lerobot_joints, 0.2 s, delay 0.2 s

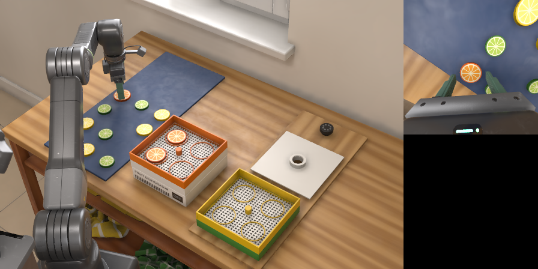R joints -18 68 34 0 78 84, 769 160 43, 0 0 -100, -91 -41 1, 70. Torso joints 469. Base. Camera -714 -622 1352, 69 24 -68, 28 -96 -4
{"j1.pos": -17.9, "j2.pos": 68.4, "j3.pos": 34.0, "j4.pos": -0.2, "j5.pos": 77.8, "j6.pos": 83.8, "grip.pos": 64, "t1.pos": 468.6, "forward.pos": 0.0, "left.pos": 0.0, "turn_left.pos": 0.0}

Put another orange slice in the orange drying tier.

{"j1.pos": -17.9, "j2.pos": 68.6, "j3.pos": 34.4, "j4.pos": -0.1, "j5.pos": 76.9, "j6.pos": 83.8, "grip.pos": 64, "t1.pos": 468.7, "forward.pos": -0.1, "left.pos": 0.2, "turn_left.pos": 0.0}
